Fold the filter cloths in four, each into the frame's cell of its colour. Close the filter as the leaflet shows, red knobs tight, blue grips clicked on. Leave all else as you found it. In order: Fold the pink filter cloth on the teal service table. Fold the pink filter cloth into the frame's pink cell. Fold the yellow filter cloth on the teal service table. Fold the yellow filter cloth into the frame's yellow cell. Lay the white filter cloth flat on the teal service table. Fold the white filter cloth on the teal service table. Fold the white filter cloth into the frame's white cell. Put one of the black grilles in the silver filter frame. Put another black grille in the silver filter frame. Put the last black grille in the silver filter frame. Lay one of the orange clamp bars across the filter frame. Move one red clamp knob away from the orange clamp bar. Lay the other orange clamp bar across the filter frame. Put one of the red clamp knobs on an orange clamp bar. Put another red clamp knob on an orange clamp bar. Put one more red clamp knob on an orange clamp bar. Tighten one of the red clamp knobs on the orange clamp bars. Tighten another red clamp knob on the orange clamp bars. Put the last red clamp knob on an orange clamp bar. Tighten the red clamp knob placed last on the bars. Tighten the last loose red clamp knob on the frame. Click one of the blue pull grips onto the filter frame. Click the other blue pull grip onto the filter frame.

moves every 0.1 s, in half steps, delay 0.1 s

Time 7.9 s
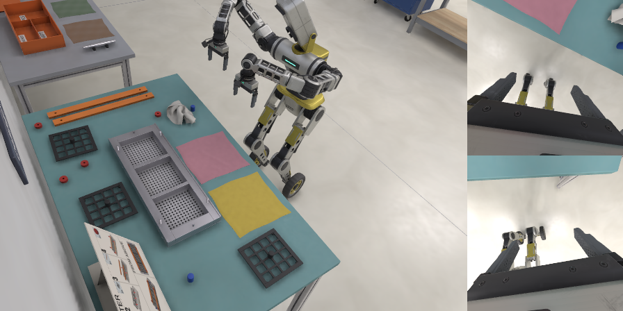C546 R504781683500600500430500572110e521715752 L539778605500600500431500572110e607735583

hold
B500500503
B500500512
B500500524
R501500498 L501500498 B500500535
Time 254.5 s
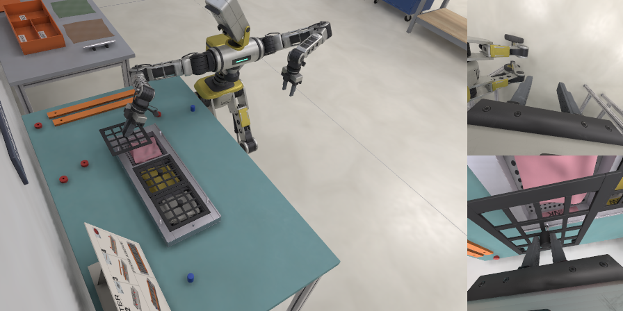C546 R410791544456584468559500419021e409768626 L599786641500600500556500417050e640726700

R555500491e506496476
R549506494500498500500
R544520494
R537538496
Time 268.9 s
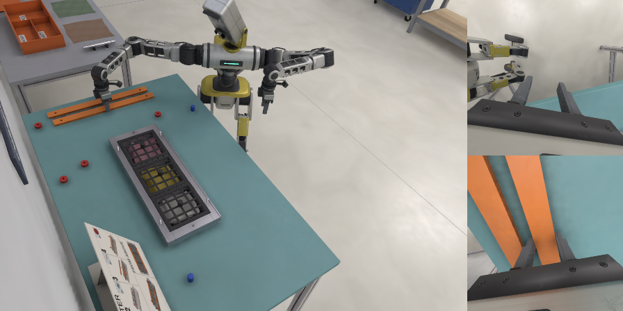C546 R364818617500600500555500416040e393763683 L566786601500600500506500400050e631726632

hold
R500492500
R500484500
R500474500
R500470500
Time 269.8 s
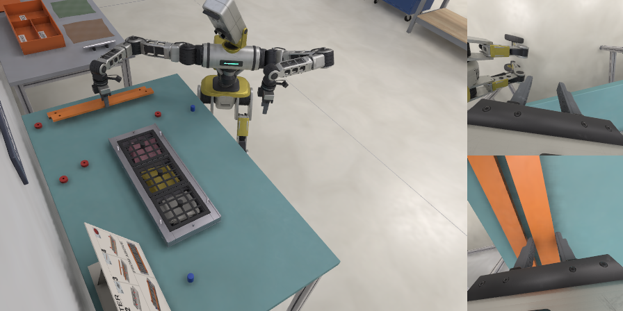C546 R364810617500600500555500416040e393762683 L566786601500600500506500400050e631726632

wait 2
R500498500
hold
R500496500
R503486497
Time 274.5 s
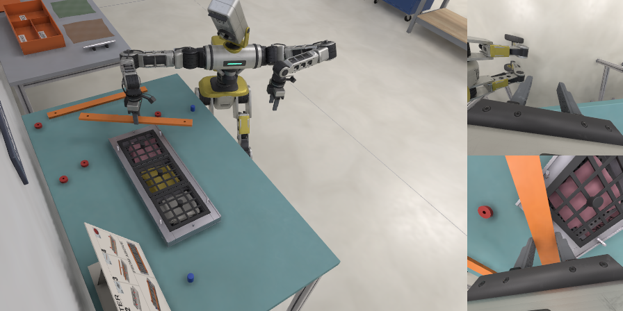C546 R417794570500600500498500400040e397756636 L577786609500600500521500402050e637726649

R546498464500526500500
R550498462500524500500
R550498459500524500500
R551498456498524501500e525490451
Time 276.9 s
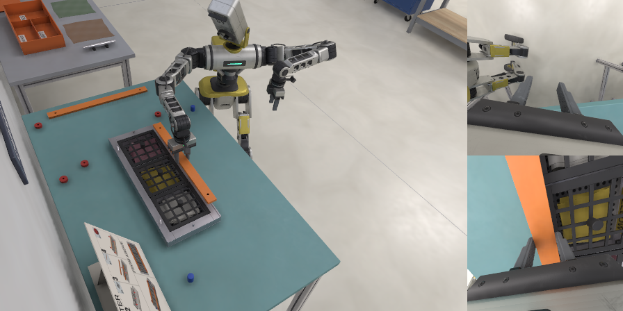C546 R473799519500600499417500445040e447752586 L577786609500600500521500402050e637726649

hold
E502499
E511496
E523492
E527491
hold
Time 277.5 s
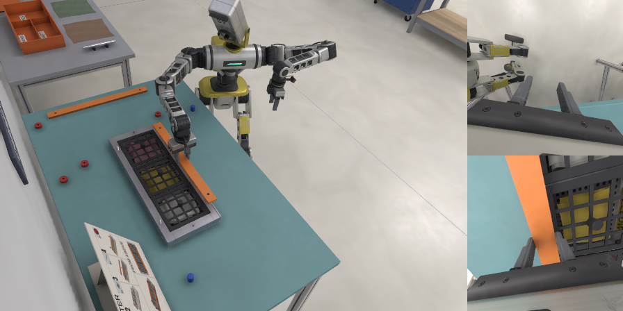C546 R473799519500600499417500445040e447752586 L577786609500600500521500402050e637726649

R500498500501502502500
hold
R500498500500500500500
hold
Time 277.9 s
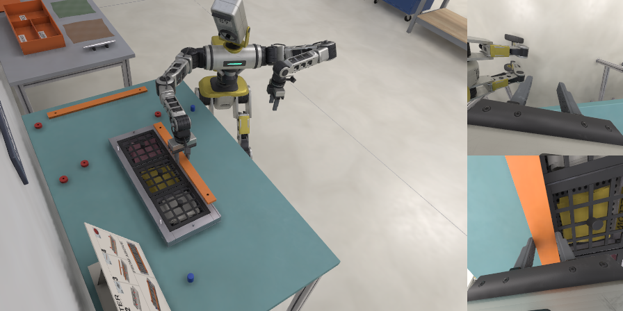C546 R473799519500600500416500445040e448752586 L577786609500600500521500402050e637726649

hold
hold
R501500502
R500502500
R500504500
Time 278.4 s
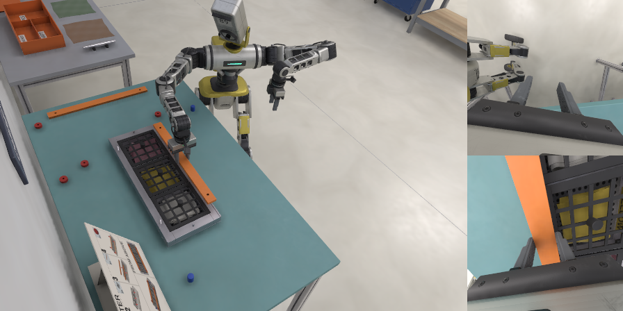C546 R473800519500600500416500445040e448752586 L577786609500600500521500402050e637726649

R502506499
R500506500
R500506500e500494500
R501504502
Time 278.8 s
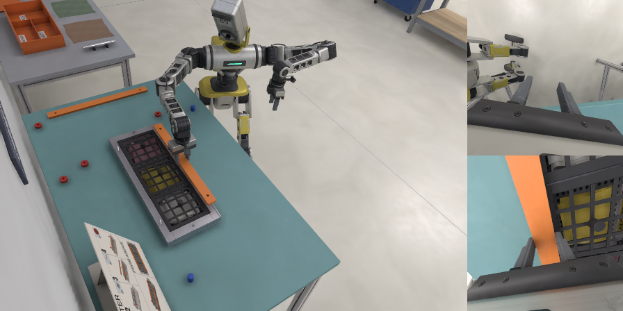C546 R473801519500600500416500445040e448753586 L577786609500600500521500402050e637726649

R501502502
R500502500
hold
hold
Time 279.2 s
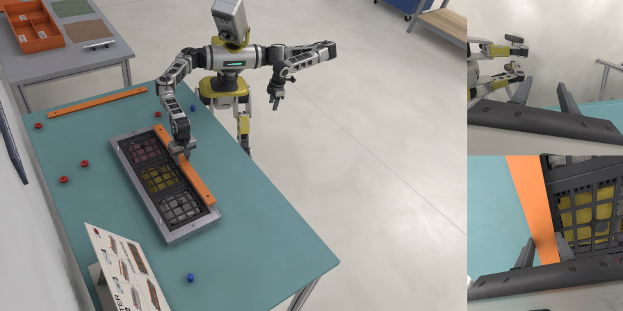C546 R473803519500600500416500445040e447753586 L577786609500600500521500402050e637726650

hold
R501502502
R501506502
R500508500
R500508500
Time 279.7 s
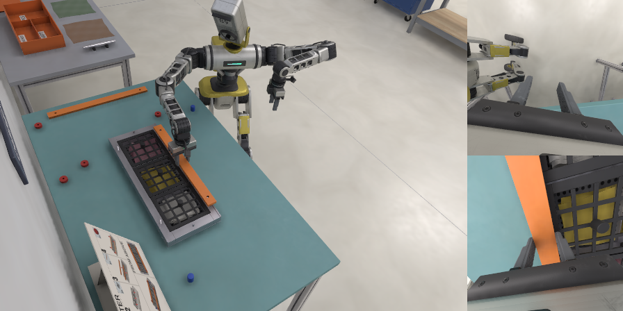C546 R473804519500600500416500445040e447753586 L577786609500600500521500402050e637726650

R500510500
R500510500
R500510500
R500508500
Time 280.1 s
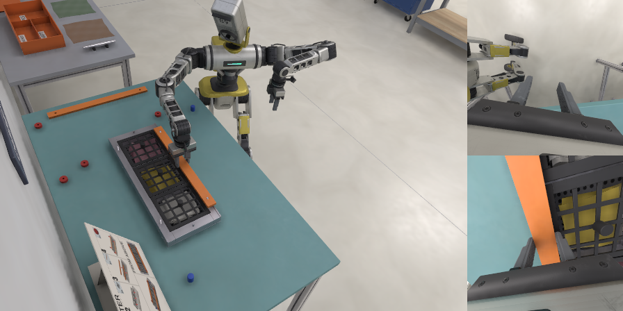C546 R473806519500600500416500445040e447755586 L577786609500600500521500402050e637726650

R500508500
R500508500
hold
hold
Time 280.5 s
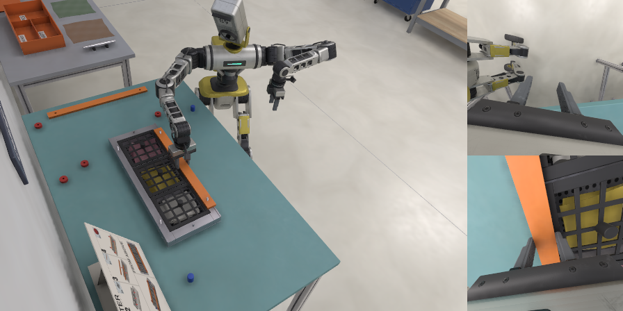C546 R473808519500600500416500445040e447755586 L577786609500600500521500402050e637726649

R500502500500500500507
R500502500500500500516
R500500500
R500494500
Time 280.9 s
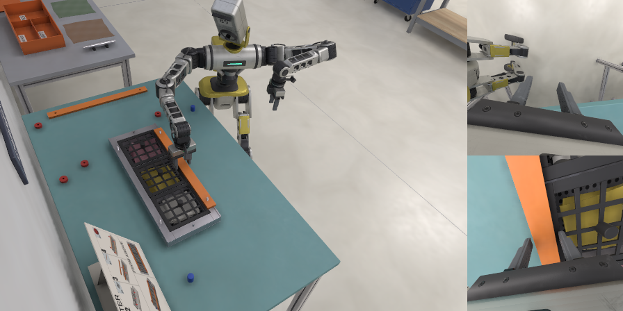C546 R473808519500600500416500445056e447755586 L577786609500600500521500402050e637726649

R498476501
R500460500
R498448501500498500500
R496446506500492500500
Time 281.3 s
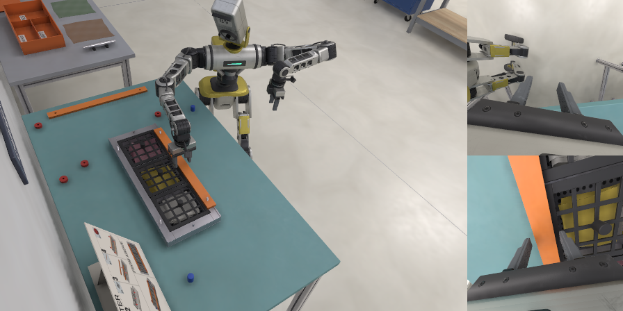C546 R473802519500600500416500445056e448752586 L577786609500600500521500402050e637726649

R483450521500484500500
R470460535500478500500
R466474537500480500500
R474486531500486500500
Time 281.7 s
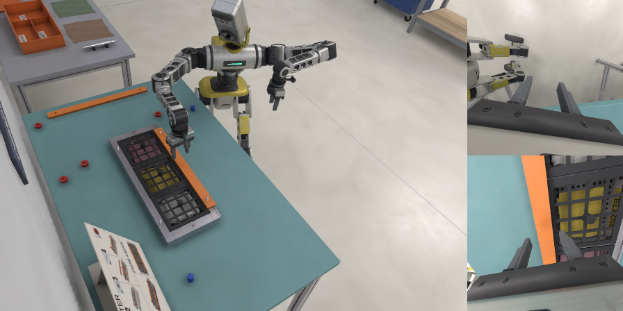C546 R468792524500600499424500435056e438749590 L577786609500600500521500402050e637726649

R488494516502492499500
hold
hold
R479498516500494504500
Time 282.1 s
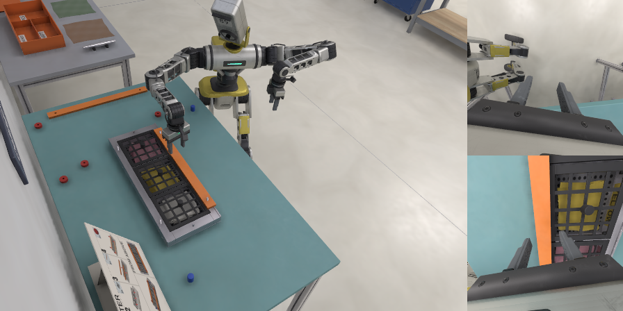C546 R466791527500600500427500431056e436749591 L577786609500600500521500402050e637726650

R454492534500486509500e453492527
R432486548499478512500e433490545
R420486556498472514500
R414486558498470514500
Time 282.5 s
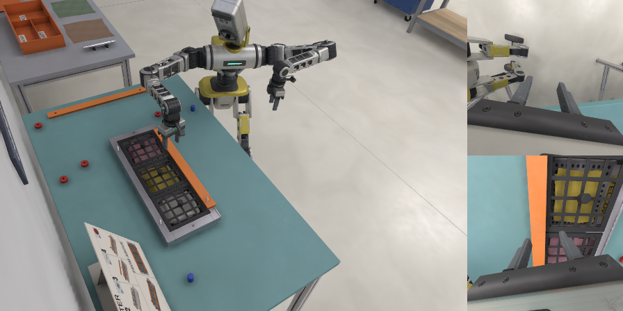C546 R455789535493600498437494423056e423748599 L577786609500600500521500402050e637726649

R413486556498472516497
R412484553498472516500
R411486551500472515500
R410486549500472515500
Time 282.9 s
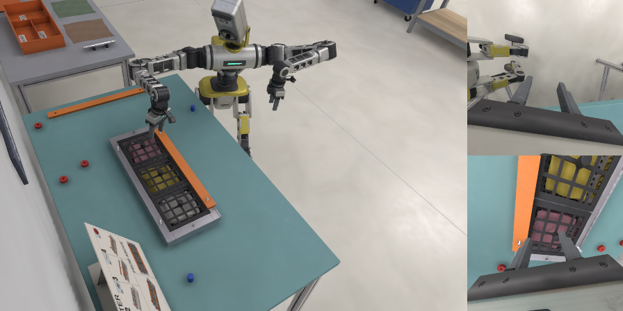C546 R436786547483598494456486411053e409749613 L577786609500600500521500402050e637726649

R409488547498470516500
R410488544498470514500
R410488543498472514500
R411490540498472516500
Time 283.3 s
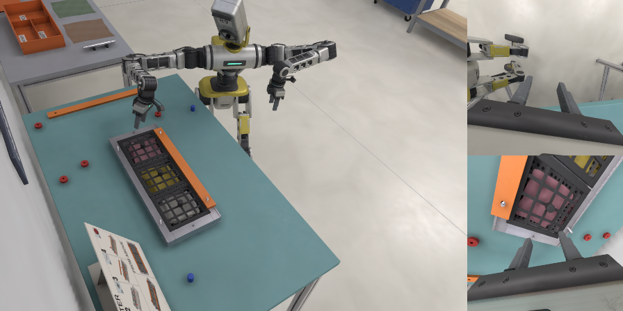C546 R416783557474596487479481404053e400753628 L577786609500600500521500402050e637726649

R410490538498470516497
R409490536498470516500
R411492535498472516500
R410492534500478520500
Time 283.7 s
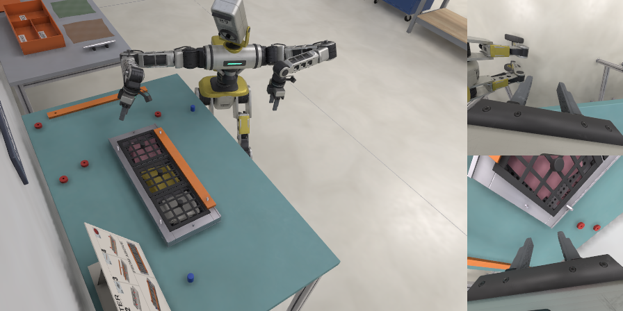C546 R397781565467592479502479402050e396757643 L577786609500600500521500402050e637726649

R406492531501484522500e495522548
R404492530502488523500e495520544
R403492528500490524500e497520543
R402492526501490526500
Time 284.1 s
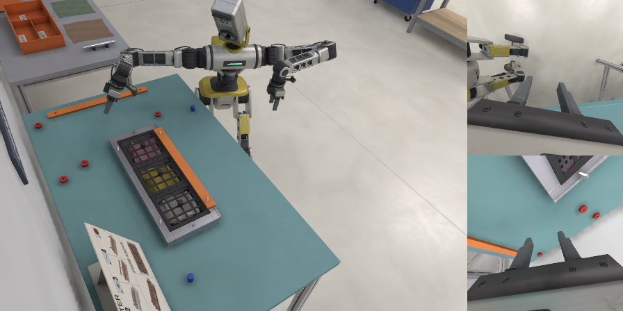C546 R376779572455586475517481403050e394762652 L577786609500600500521500402050e637726649

R401494523501490526500
R400492521501490526500
R397492520500492524500
R397492515500492524500
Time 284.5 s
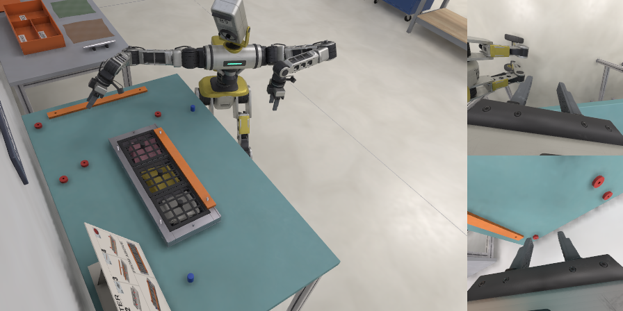C546 R354778577442576472528486405050e394763659 L577786609500600500521500402050e637726649

R396492513500490524500e501508513
R396492512501490526500
R395494510501490526500
R396494507501490526500
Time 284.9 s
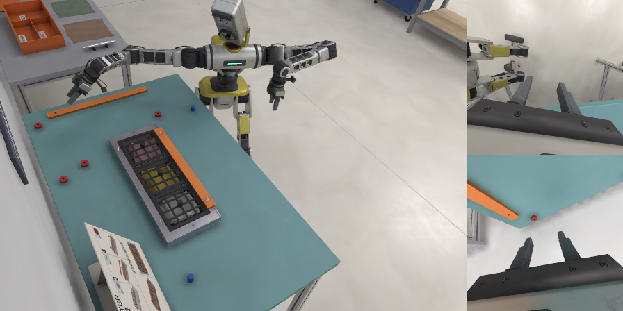C546 R332776580431565468536493407050e394763661 L577786609500600500521500402050e637726649

R401494505500490524500
R422496502499492518500e499500483
R449496499499494512500
R477496497499498507500
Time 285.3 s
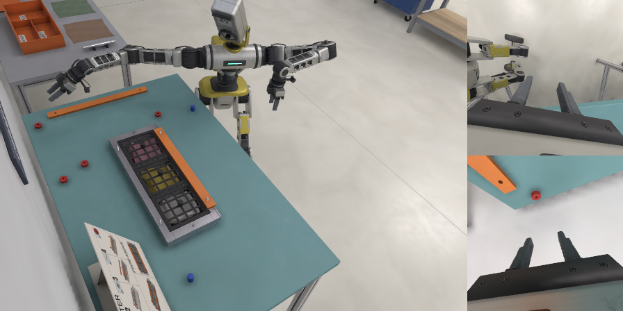C546 R313775581425555464543499410050e394763658 L577786609500600500521500402050e637726649

R493498499
hold
hold
hold
R502508499e500510500 L500508500e500508500
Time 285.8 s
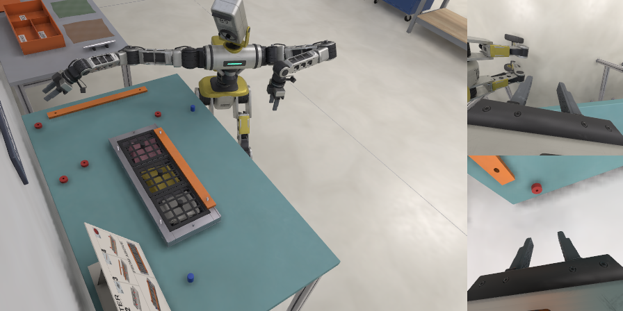C546 R311775581424553463543500410050e394763658 L577786609500600500521500402050e637726649

R500524500e500524500 L500524500e500522500
R500540500e501538502 L500540500e500538500
R500550500e501544502 L500550500e501546497
R500552500e499542503 L500552500e501546497
